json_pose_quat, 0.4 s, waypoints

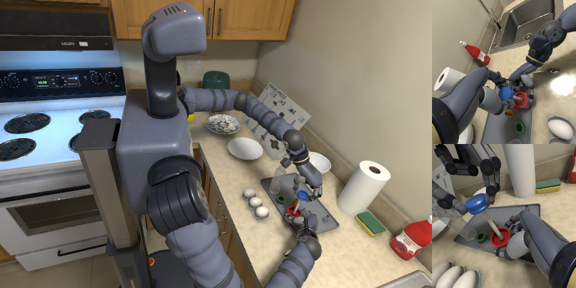R 544 -50 960, -12 82 -56, 99 15 0, 31, tips 16 15 124, 16 77 125, 6 45 63, -10 43 56, -22 42 51. L 540 -47 1076, -1 1 -100, -68 73 1, 31, tips 16 -24 124, 23 -69 125, 6 -71 125, -10 -41 57, -22 -41 51. Base. Camera 50 -524 1719, 21 77 -61, 98 -20 9
{"right": {"position": [0.544, -0.050, 0.960], "rotation": [0.356, -0.575, -0.669, -0.309], "gripper": 0.031, "thumb": [0.016, 0.015, 0.124], "index": [0.016, 0.077, 0.125], "middle": [0.006, 0.045, 0.063], "ring": [-0.010, 0.043, 0.056], "little": [-0.022, 0.042, 0.051]}, "left": {"position": [0.540, -0.047, 1.076], "rotation": [0.002, 0.367, -0.930, -0.006], "gripper": 0.031, "thumb": [0.016, -0.024, 0.124], "index": [0.023, -0.069, 0.125], "middle": [0.006, -0.071, 0.125], "ring": [-0.010, -0.041, 0.057], "little": [-0.022, -0.041, 0.051]}, "base": [0.000, 0.000, 0.000]}

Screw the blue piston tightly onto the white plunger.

{"right": {"position": [0.544, -0.051, 0.958], "rotation": [0.353, -0.575, -0.671, -0.308], "gripper": 0.016, "thumb": [0.016, 0.037, 0.121], "index": [0.017, 0.056, 0.120], "ring": [-0.010, 0.042, 0.056], "little": [-0.021, 0.041, 0.051]}, "left": {"position": [0.542, -0.047, 1.076], "rotation": [0.002, 0.046, -0.999, -0.002], "gripper": 0.017, "thumb": [0.016, -0.042, 0.119], "index": [0.022, -0.062, 0.123], "middle": [0.006, -0.061, 0.121], "ring": [-0.011, -0.043, 0.056], "little": [-0.021, -0.040, 0.052]}}
